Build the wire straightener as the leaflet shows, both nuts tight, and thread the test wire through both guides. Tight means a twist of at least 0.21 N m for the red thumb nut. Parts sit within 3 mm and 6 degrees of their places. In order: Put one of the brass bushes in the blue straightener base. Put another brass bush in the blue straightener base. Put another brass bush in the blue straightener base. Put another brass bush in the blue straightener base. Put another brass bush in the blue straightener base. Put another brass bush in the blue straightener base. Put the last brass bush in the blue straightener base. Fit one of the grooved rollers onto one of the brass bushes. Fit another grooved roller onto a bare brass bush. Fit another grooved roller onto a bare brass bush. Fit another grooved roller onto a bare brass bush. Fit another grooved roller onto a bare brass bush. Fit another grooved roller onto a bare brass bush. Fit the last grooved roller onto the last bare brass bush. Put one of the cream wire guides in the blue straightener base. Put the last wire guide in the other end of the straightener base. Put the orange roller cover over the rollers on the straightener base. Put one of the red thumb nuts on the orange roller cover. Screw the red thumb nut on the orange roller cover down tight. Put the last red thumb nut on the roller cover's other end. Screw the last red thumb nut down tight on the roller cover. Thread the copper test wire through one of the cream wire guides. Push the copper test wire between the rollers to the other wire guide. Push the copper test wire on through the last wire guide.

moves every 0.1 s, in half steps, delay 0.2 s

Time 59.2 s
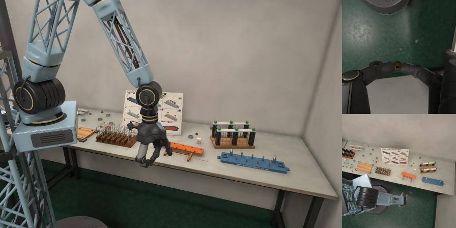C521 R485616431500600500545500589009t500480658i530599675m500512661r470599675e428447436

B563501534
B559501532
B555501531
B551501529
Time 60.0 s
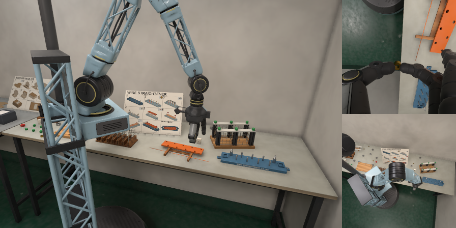C521 R528616478500600500528500596009t500480658i530599675m500512661r470599675e471447472

B523500512
B517500510
B510500507
R500500498
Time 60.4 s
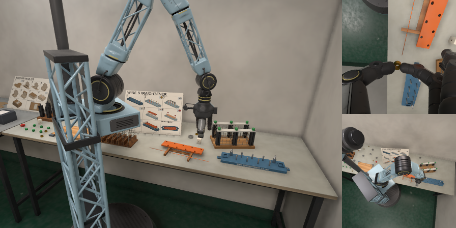C521 R536616488500600500524500597009t500480658i530599675m500512661r470599675e479447480

hold
hold
R500500502
hold
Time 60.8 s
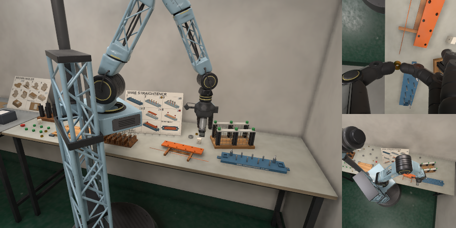C521 R537616490500600500524500597009t500480658i530599675m500512661r470599675e481447482

hold
hold
hold
R522500499
R546500495
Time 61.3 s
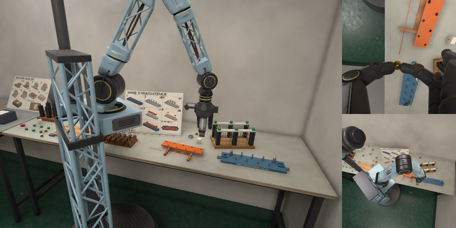C521 R537616490500600500524500597009t500480658i530599675m500512661r470599675e481447482

R572500491
R588500490
R598500490
R602500490500498500500
